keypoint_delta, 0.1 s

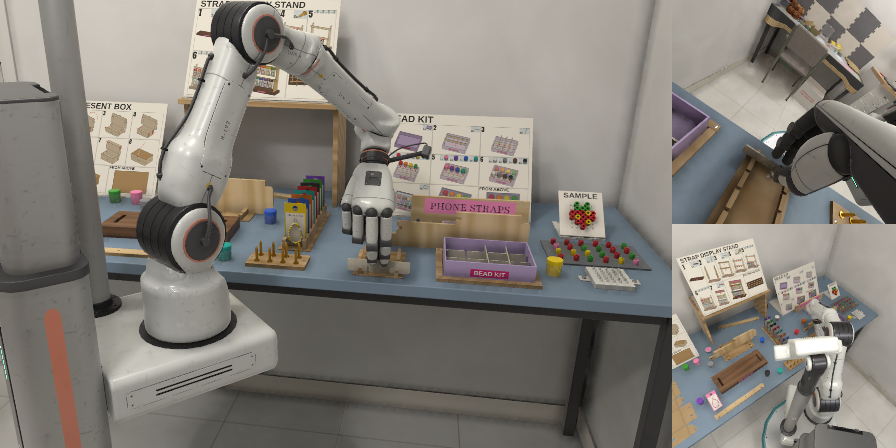R 99 495 1198, 0 100 0, -14 0 -99, 9, tips 21 51 177, 34 81 178, 9 82 178, -14 57 94, -30 55 84. Base. Camera 543, 0 34 94, 100 -1 0

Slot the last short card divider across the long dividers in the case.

R500511499501499506500500497t500500500i500501500m500501500r500500500l500500500
